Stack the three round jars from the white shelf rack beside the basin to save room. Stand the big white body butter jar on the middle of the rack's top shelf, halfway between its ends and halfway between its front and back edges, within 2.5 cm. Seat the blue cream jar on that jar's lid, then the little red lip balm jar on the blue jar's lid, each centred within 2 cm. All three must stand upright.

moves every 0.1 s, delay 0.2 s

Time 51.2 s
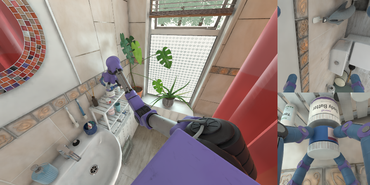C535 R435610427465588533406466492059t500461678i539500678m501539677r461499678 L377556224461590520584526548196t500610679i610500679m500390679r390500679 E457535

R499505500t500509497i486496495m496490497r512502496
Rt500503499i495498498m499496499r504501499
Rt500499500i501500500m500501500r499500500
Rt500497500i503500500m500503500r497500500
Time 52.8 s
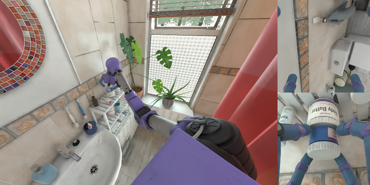C535 R435613427466588533406466492073t500454678i546500678m500546679r454500678 L377556224461590520584526548196t500610679i610500679m500390679r390500679 E457535

R505489493501501500500i501500501m500501500r499500501
R506489489501502501500
R508488483502502502500i501500500
R511491476503503503500
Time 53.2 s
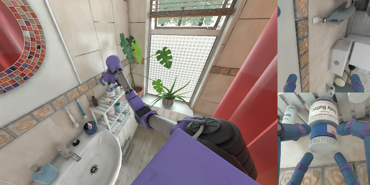C535 R437608425466587534406466493073t500454678i547500679m500546679r453500679 L377556224461590520584526548196t500610679i610500679m500390679r390500679 E457535

R513495469503504504500i498500499m500499499r502500499
R513503464503505503500t500503499i493500498m500494498r507500498
R511511462503505503500t500504500i496500500m500496500r505500500
R507523461502505502500t500503501
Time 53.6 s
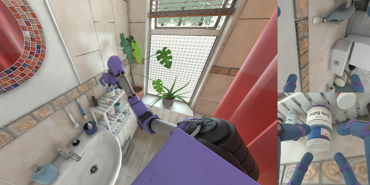C535 R441604414463584540408461496073t500454678i546500678m500546678r454500679 L377556224461590520584526548196t500610679i610500679m500390679r390500679 E457535

R504531462501505502500t500500501r501500500
R502533466501504501500t500505498i491500497m500492497r509500497
R501530472501503500500t500501500i499500500m500498500r502500500
R500523479500503500500t500504499i495500499m500495499r506500499
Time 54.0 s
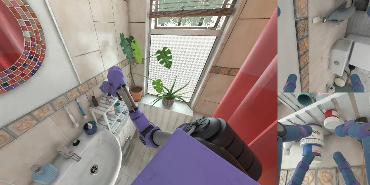C535 R444614399463581546409458501066t500457679i542500678m500542679r458500678 L377556224461590520584526548196t500610679i610500679m500390679r390500679 E457535

R499517485500502500500t500502501i501500502m500500502r499500502
R500509492500501500500t500503499i496500499m500496499r504500499
R500503497t500500501i501500501m500501501r498500501
hold
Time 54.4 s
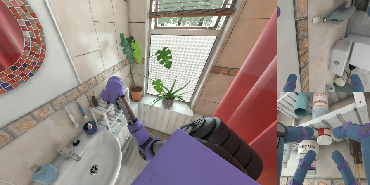C535 R444623390464580548409458503057t500461678i538500678m500538678r463500678 L377556224461590520584526548196t500610679i610500679m500390679r390500679 E457535

hold
hold
R496503505500501500500t500501500i500500501
R492506511500502500500i499500500m500499500r501500500
R487509518500503500500t500504499i494500498m500494498r506500498
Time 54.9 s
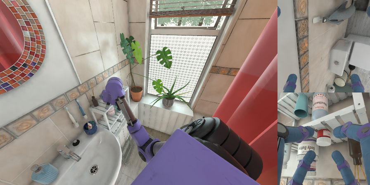C535 R444623390465580548409458504058t500461679i539500679m500538679r462500679 L377556224461590520584526548196t500610679i610500679m500390679r390500679 E457535

R484511521500503500500t500501500i499500500m500499500r500501500
R485512520500503500500t500504498i494500498m500495498r505500498
R488512516t500499501i502500501m500502501r498500501
R491511512501502501500t500503499i496500499m500496499r504500499
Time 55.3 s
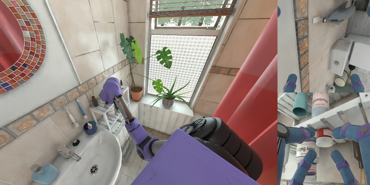C535 R440626397467581549409458507052t500464678i536500678m500535678r465500678 L377556224461590520584526548196t500610679i610500679m500390679r390500679 E457535

R494510508t500502501i498500501m500498501r502500501
R497506504t500504501i497500501m500497501r503500501
R499504501t500503501i497500501m500502501r503500501
Rt500505500i496500500r504500500
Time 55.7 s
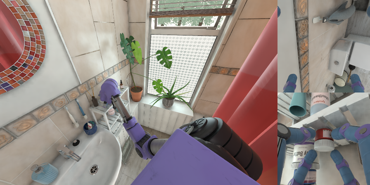C535 R435631402468580550410458510048t500466678i533500678m500534678r467500678 L377556224461590520584526548196t500610679i610500679m500390679r390500679 E457535

R500501500t500506500i499500500r505500500
Rt500501500i499500500m500499500r502500500
Rt500504497i492499496m500492497r508500496
Rt500508495i484499493m500485494r514500493
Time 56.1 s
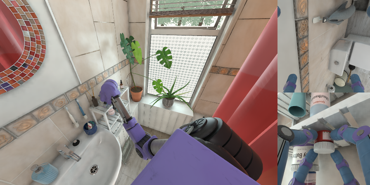C535 R435632403467580550410458509045t500470679i531500679m500535679r469500679 L377556224461590520584526548196t500610679i610500679m500390679r390500679 E457535

Rt500511494i481499491m500482492r518500491
Rm500485493r516500492
Rm500488495r514501493
hold
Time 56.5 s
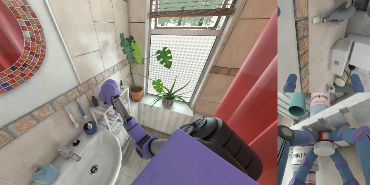C535 R435632403467580550410458509038t500473677i529501678m500530677r472499677 L377556224461590520584526548196t500610679i610500679m500390679r390500679 E457535

R500497500i483498492
R501490500
R502481500
R505472500500499500500
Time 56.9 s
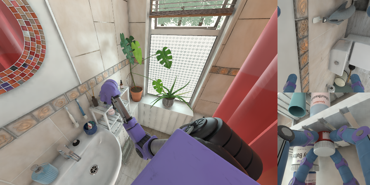C535 R435632403467580550410458509037t500473677i529500678m501530677r473499677 L377556224461590520584526548196t500610679i610500679m500390679r390500679 E457535

R507463502500498500500
R509455506500496499500
R508451511499495499500
R505451515499495499500
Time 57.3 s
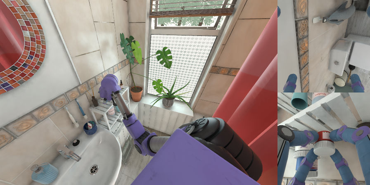C535 R437621403467580550410457508037t500473677i529500678m501530677r473499677 L377556224461590520584526548196t500610679i610500679m500390679r390500679 E457535

R501457521498495499500i482498491r513500494
R496465528496495498500
R494477534495495496500
R493488537495496495500
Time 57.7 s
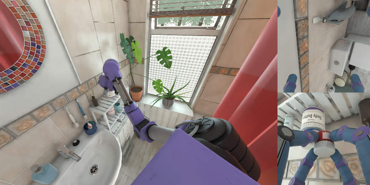C535 R439601409464581547409459502037t500473677i529500678m501530677r473499677 L377556224461590520584526548196t500610679i610500679m500390679r390500679 E457535

R495497533496497496500
R498501526497499498500
R499503516i482497491m499489496
hold
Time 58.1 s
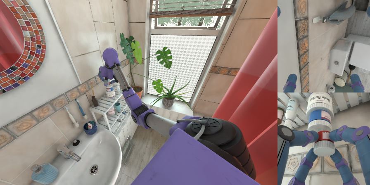C535 R437595422467587538406465499037t500473677i529500678m501530677r473499677 L377556224461590520584526548196t500610679i610500679m500390679r390500679 E457535

R500501501
hold
hold
R499503501499500499500
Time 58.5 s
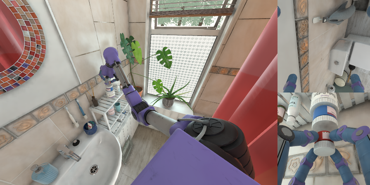C535 R436596427467587537406465500037t500473677i529500678m501530677r473499677 L377556224461590520584526548196t500610679i610500679m500390679r390500679 E457535

R498505501498500498500
R496507502497500497500
R496507502496501496500i481496490
R497507502496501497500
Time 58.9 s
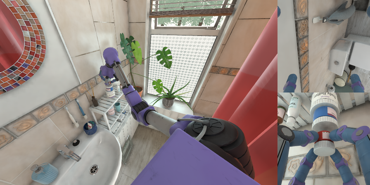C535 R436597427469588536406466500037t500473677i529500678m501530677r473499677 L377556224461590520584526548196t500610679i610500679m500390679r390500679 E457535

R498507501
R499505500499500499500
R500504500t501507497i486497493m499492497r509500496
Rt500502499i495499498m500497499r503500499
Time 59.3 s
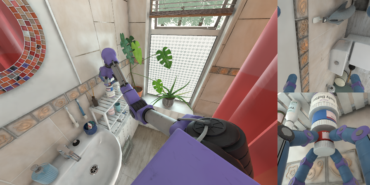C535 R435600428472591532405470503037t500472677i529499678m501529677r473499677 L377556224461590520584526548196t500610679i610500679m500390679r390500679 E457535

Rt500499500i501500500m500501500r499500500
Rt500497500i503500500m500503500r497500500
Ri503500500m500503500
hold
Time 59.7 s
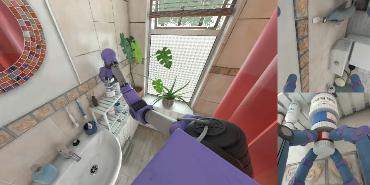C535 R435601428473591531404471503040t500471678i530499678m501530678r471499678 L377556224461590520584526548196t500610679i610500679m500390679r390500679 E457535

Rt500498500i502500500r498501500
Rt500497501i502500501m500501501r497501501
Ri502501500m499502501r497501501
Rr497501501
Rt500499500
Rt500499500
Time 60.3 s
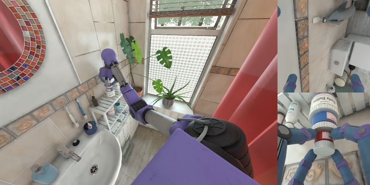C535 R435601428473591531404471503048t500466679i534500678m500534678r466500678 L377556224461590520584526548196t500610679i610500679m500390679r390500679 E457535

Rt500499500
hold
R500498499
R502493497
R504488495501500501500t500498500i502500500m500502500r498500500
R507487493502500501500
R510488490502500502500t500496500i505500500m500505500r496500500
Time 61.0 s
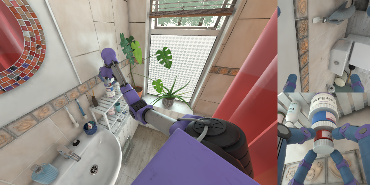C535 R435600427473591531404470503050t500465679i535500678m500535678r465500679 L377556224461590520584526548196t500610679i610500679m500390679r390500679 E457535

R514488485503500504500
R520489478505499505500t500494500i507500500m500507500r493500500
R526491471507499506500
R528493468507500506500t500494500i506500500m500506500r493500500
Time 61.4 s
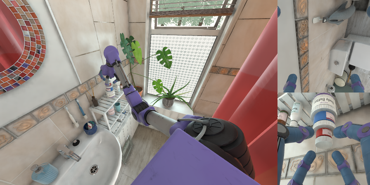C535 R440594422469588536406466501059t500461679i539500678m500539678r461500679 L377556224461590520584525548196t500610679i610500679m500390679r390500679 E457535

R527495469507500506500
R522497474505499505500t500496500i504500500m500504500r496500500
R517498480503499503500
R511499488502500502500
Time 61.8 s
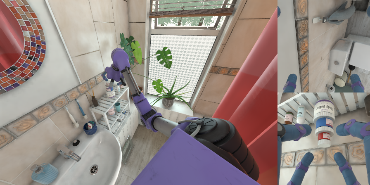C535 R451591409461580546409458496072t500454679i546500678m500546678r454500679 L377556224461590520584525548196t500610679i610500679m500390679r390500679 E457535

hold
hold
hold
R500500500
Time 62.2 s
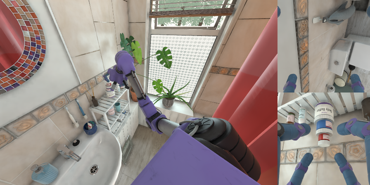C535 R455590405459577548411455495076t500452679i548500678m500547678r452500679 L377556224461590520584526548196t500610679i610500679m500390679r390500679 E457535

hold
hold
hold
hold
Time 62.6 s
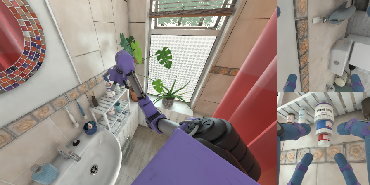C535 R455590405459578548411456495076t500452679i548500678m500548678r452500679 L377556224461590520584526548196t500610679i610500679m500390679r390500679 E457535

hold
hold
hold
hold
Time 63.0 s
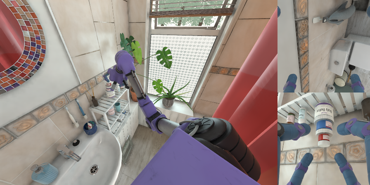C535 R455590405459578548411456495076t500452679i548500678m500548678r452500679 L377556224461590520584526548196t500610679i610500679m500390679r390500679 E457535

done
